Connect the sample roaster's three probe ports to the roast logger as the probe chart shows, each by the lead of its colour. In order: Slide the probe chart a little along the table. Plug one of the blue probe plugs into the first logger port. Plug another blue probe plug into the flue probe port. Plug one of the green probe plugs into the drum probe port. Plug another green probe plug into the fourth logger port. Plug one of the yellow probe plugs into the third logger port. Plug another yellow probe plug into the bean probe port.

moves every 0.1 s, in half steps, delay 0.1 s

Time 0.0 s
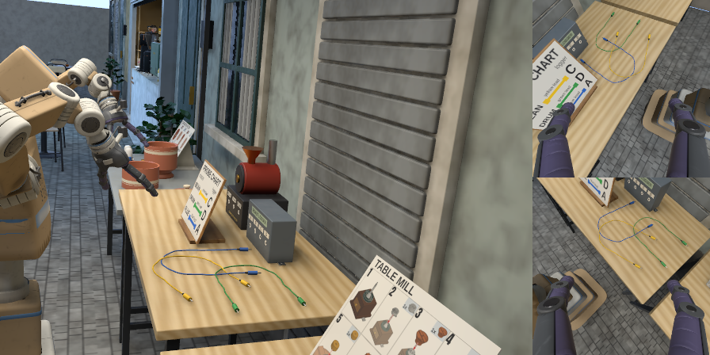C513 R421594582529581552591493460126t500426646i500574647e381547492 L393592702551580468439508421126t500575646i500426647e311557744

R498498499 L498498499
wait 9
R496494499 L496492499
R496482499e496482501 L496482499e511496504
R498468499e493464502 L498468499e517488506
R498456499e493454502 L498458499e518476504
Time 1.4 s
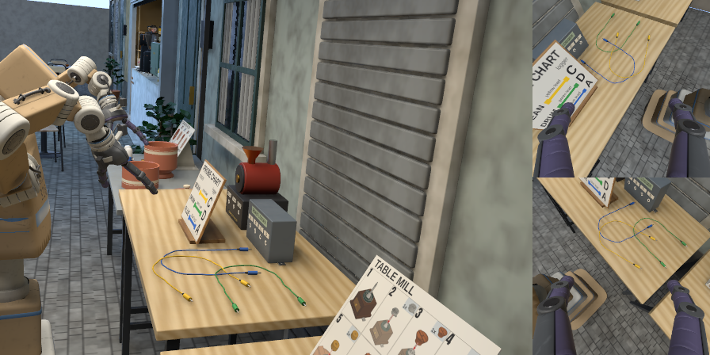C513 R421591582529581552591493460126t500426646i500574647e380543493 L393589702552579468439508421126t500575646i500426647e312556745

R498448499e492452504 L498448499e519468500
R496450499e493454502 L497450497e517466499
R497456497e497456501 L497456497e513468500
R499458497e497456501 L498458499e510466501
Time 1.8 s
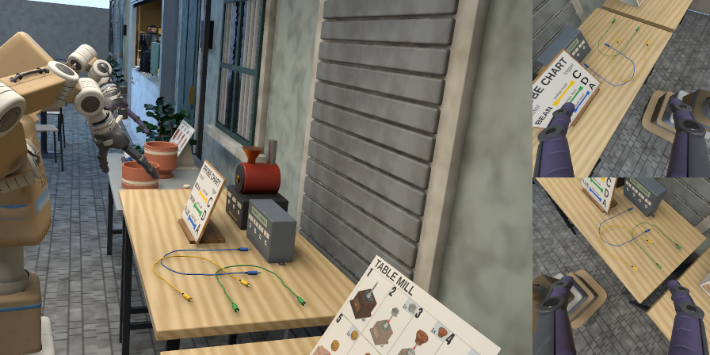C513 R421581582529581552591493460126t500426646i500574647e378534493 L393579702551580468439508421126t500575646i500426647e315549745

R498456499e497454501 L498456499e508464501
R498456499e499454502 L498458499e508466501
R498458499e499456502 L498458499e508466501
R498458499e499456502 L498456499e508464501
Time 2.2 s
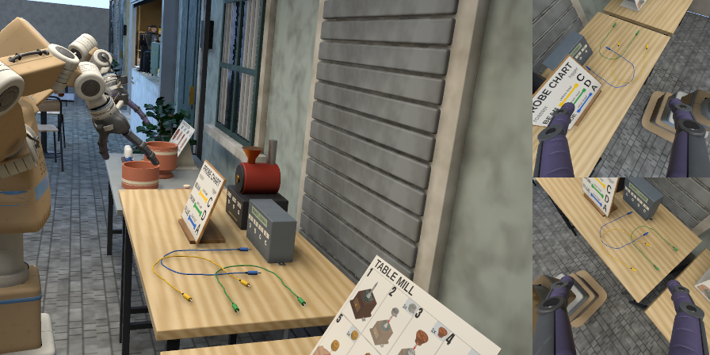C513 R421572582529581552591493460126t500426646i500574647e377524493 L393570702551579468439508421126t500575646i500426647e317542745

R498458499e499458502 L498458499e504462499
R498458499e499456502 L499458497e503460499
R496460499e499458502 L496460499e502462501
R496462499e500458500 L496460499e502462501
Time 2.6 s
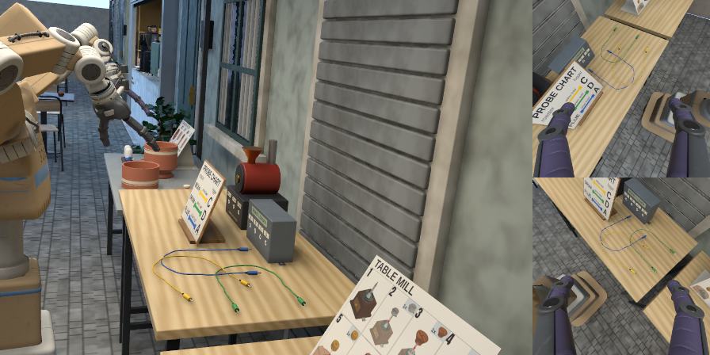C513 R421564582529581552591493460126t500426646i500574647e377515493 L393562702551580468439508421126t500575646i500426647e317534745

R498468499e503460499 L498468499e499466504
R498482499e504472501 L498482499e499478502
hold
hold
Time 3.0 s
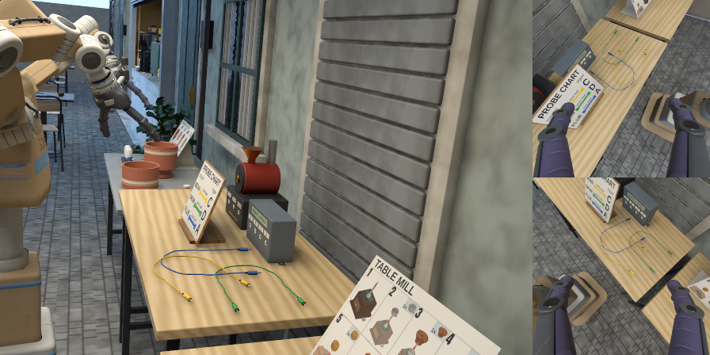C513 R421560582529581552591493460126t500426646i500574647e377510493 L393558702551580468439508421126t500575646i500426647e317529746

hold
hold
hold
B502503497
B509510488
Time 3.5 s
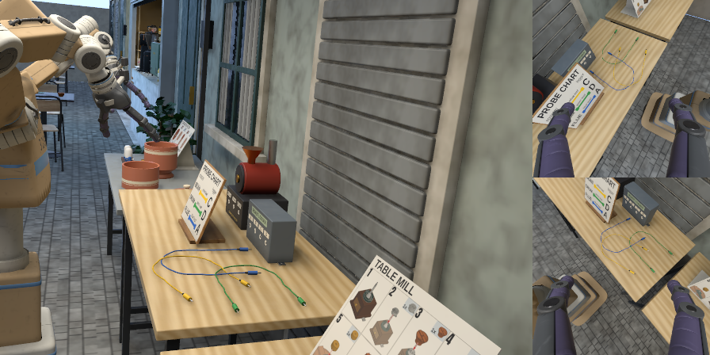C513 R421560582529581552591493459126t500426646i500574647e377510493 L393558702551580468439508421126t500575646i500426647e317529746

B518520476
B527529465
B534537456
L502500507 B540543449
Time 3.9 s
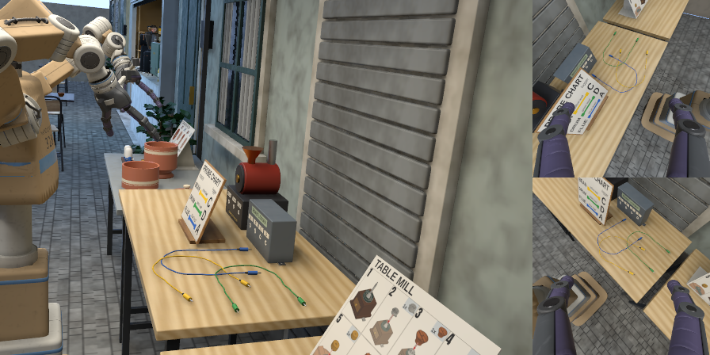C513 R422560588534581549587493451126t500426646i500574647e371509504 L406558710548580463432508427126t500575646i500426647e334529761

B544546444
B543545444
B542545446
B539541450
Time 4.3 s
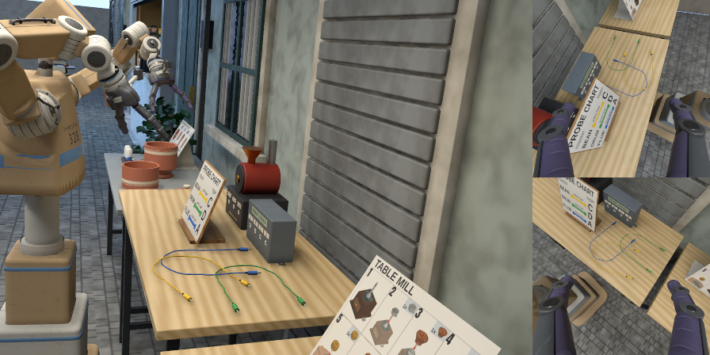C513 R427560598541581542578493438126t500426646i500574647e362510523 L431558721541580456421507439126t500575646i500426647e368529782

B532535458
B524526469
B515517481
hold
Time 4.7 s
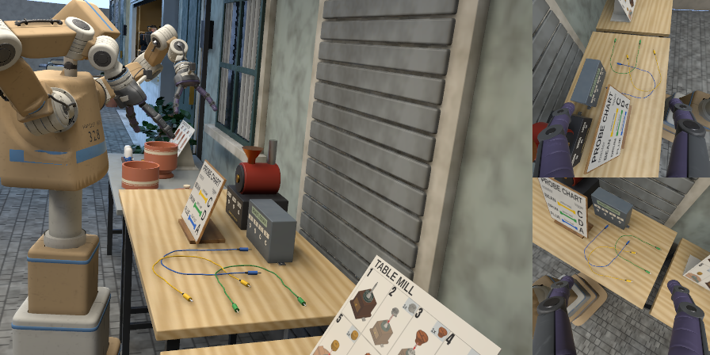C513 R431560604545581538572493431126t500426646i500574647e358511534 L446558726537579452415507447126t500575646i500426647e389529792

hold
hold
hold
hold
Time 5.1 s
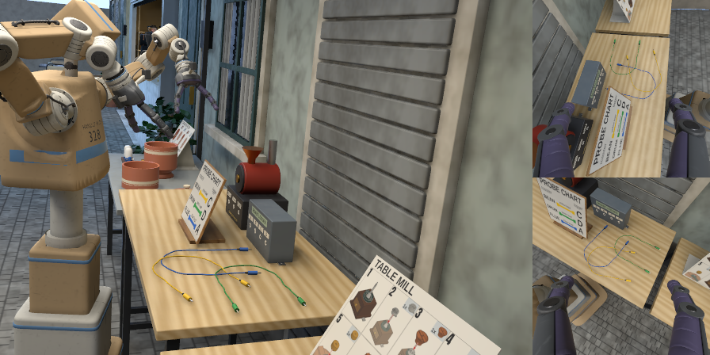C513 R430560603545581538572493431126t500426646i500574647e359510535 L446558725537579452415508447126t500575646i500426647e390529793

hold
hold
hold
hold
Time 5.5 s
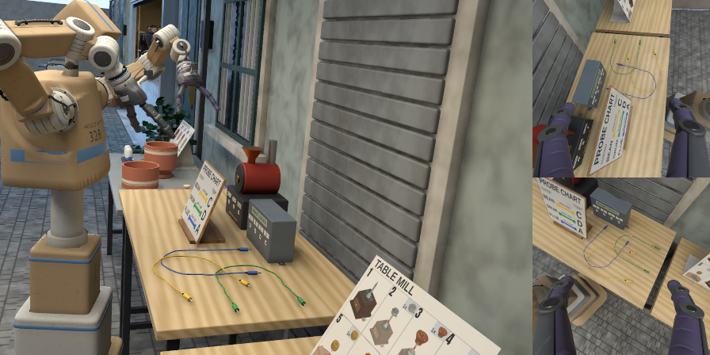C513 R431560603545581538572493431126t500426646i500574647e359510535 L446558725537580452415508447126t500575646i500426647e390529793

hold
L500500500498494506500t500498500i500503500
L500502500496486512500t500488500i500512500e498484494
L502504498495474522500t500488500i500512500e496470488
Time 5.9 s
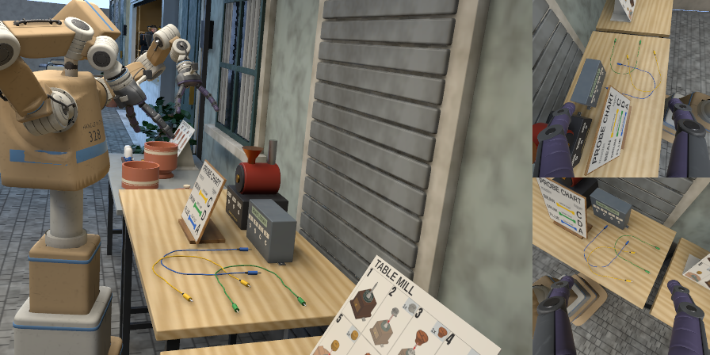C513 R431560603545581538572493431126t500426646i500574647e359510535 L446559725536581453418503443124t500571646i500430647e390528792

L504504498491460532500t500489500i500511500e497462482
L506508498487446542500t500493500i500511500e501456476
L510512498484434551500t500494500i500511500e503454472
L512516498484426555500t500495500i500511500e503454470
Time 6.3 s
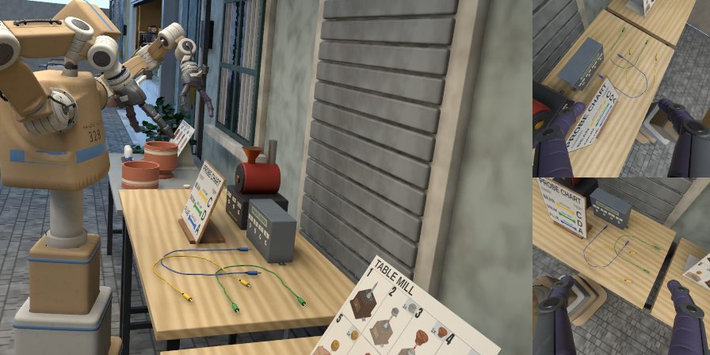C513 R431560603545581538572493431126t500426646i500574647e359510535 L448561725527586457446477419096t500558646i500445647e390519788

L512518500484420555500t500494500i500511500e507462468
L512520502484418553500t500493499i500511495e511472470
L514520504486416552500t500492500i500511491e519488475
L514520504486414550500t500492500i500513485e525494477
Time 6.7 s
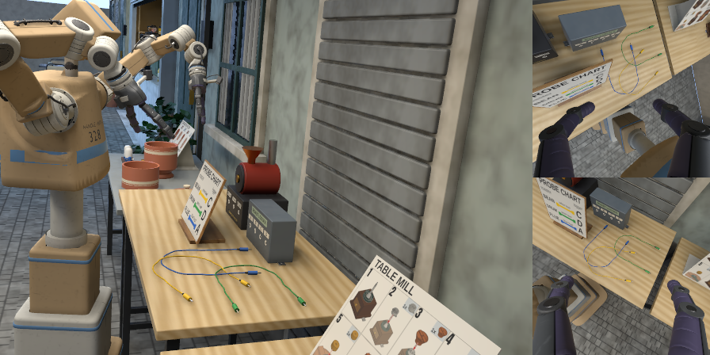C513 R431560603545581538572493431126t500426646i500574647e359510535 L451566725517590460514457411073t500550646i500459643e392513781

L512522504486416548500t500492497i500510488e523502481
L512524506486412548500t500492493i500504493e524510487
L512522506488412548500t500492491i500502497e522510489
L512522506487412546500t500490488e520512493
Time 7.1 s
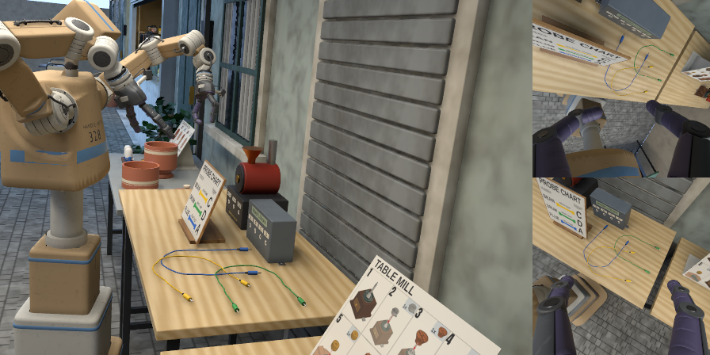C513 R431560603545581538572493431126t500426646i500574647e359510535 L454571726510590459575466444054t500539640i500468631e397514779

L512524508487410546500t500490495i500503499e520520497
L512524510487410544500t500492500i500513495e516524503
L510526510487408544500t500503502i500501500e510520506
L510524510489408542500t500501495i500497501e508520508
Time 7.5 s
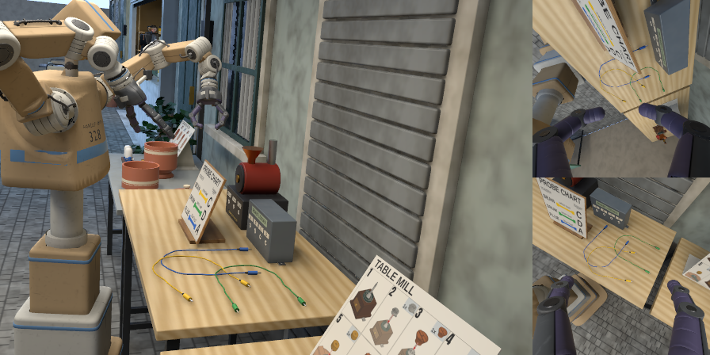C513 R431560603545581538572493431126t500426646i500574647e359510535 L457577727508589456600494506037t500530636i500476628e399518779

L510524510491408542500t500500495i500497501
L510524512491408540500t500499496i500496501
L510526512491408540500t500499498e508520506
L510528514491406544500e508514500
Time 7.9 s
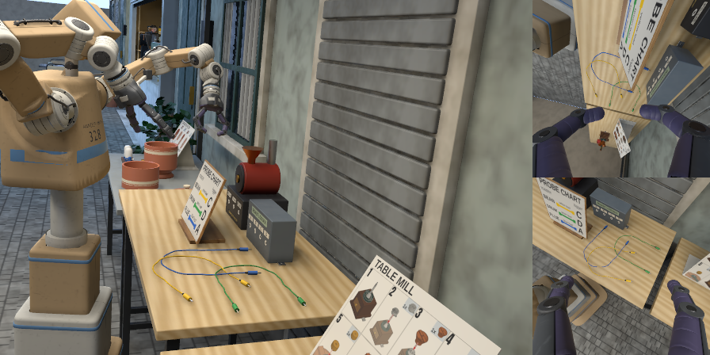C513 R431560603545581538572493431126t500426646i500574647e359510535 L460582730511589456572524566044t500531631i500470630e401524781

L510526514491408544500i500499500e512514496
L511528516492408546500e516516493
L511526516492412546500e516512491
L513528518492410548500e520516489
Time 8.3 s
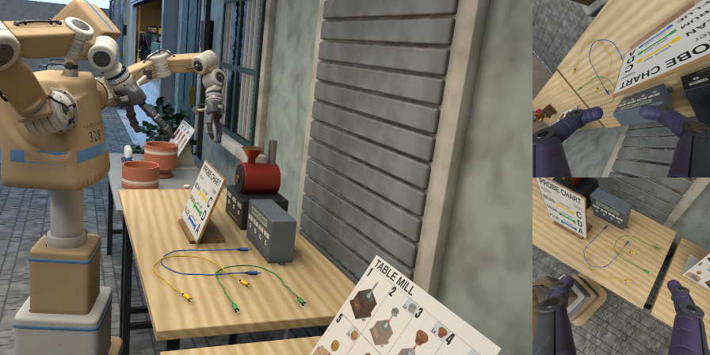C513 R431560603545581538572493431126t500426646i500574647e359510535 L463589733509590457506543590044t500531630i500470631e404526780

L513530518492412548500e520514487
L511530520490414550500e521514483
L509528522488414552500e519514483
L509526524484416553500e522522485
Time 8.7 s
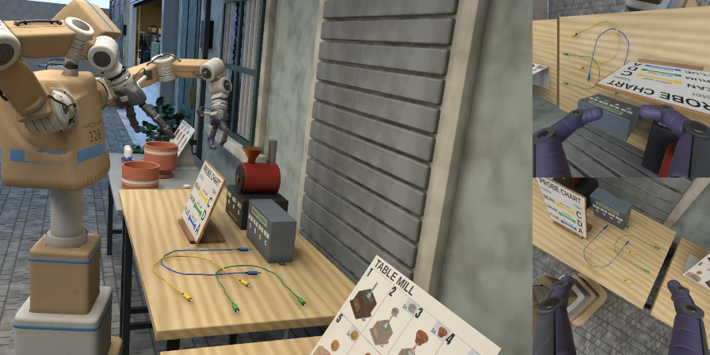C513 R431560603545581538572493431126t500426646i500574647e359510535 L466595737504589454438538568044t500531630i500470631e408529778

L511524524482418551500e520528489
L509524522480420551500e514532498
L507526522478422549500
L503526522475428543500
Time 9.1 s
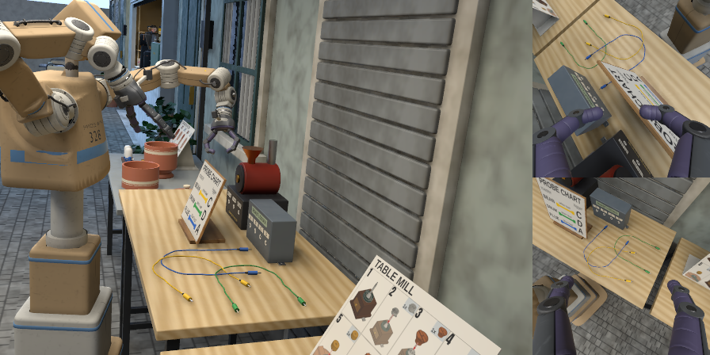C513 R431560603545581538572493431126t500426646i500574647e358510535 L468601741502582443402513515044t500531630i500470631e410536777

L501528520473434537500
L497528516475444529500
L494526510481458521500
L492526504486472514500
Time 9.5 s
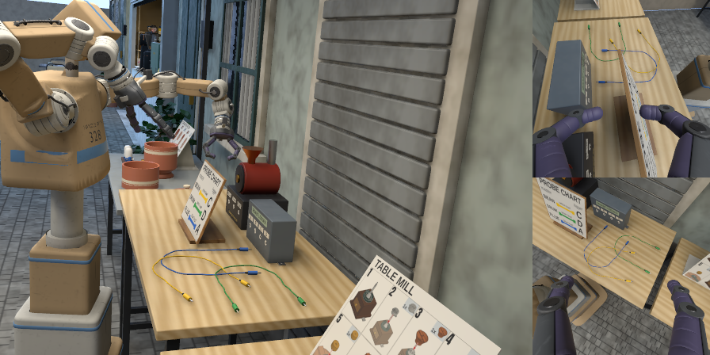C513 R431560603545581538572493431126t500426646i500574647e358510535 L469607744510572432404489475044t500531630i500470631e406547785

L492524500490484508500
L494512498
L496502498
hold
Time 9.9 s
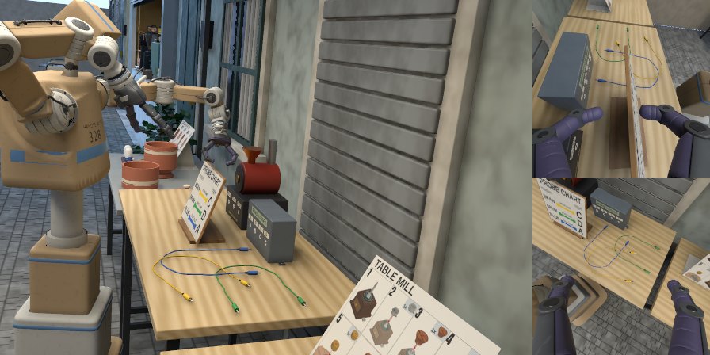C513 R431560603545581538572493431126t500426646i500574647e358510535 L468610744512570429406484468044t500531630i500470631e404551788

hold
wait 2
L494496498
L494494498
hold
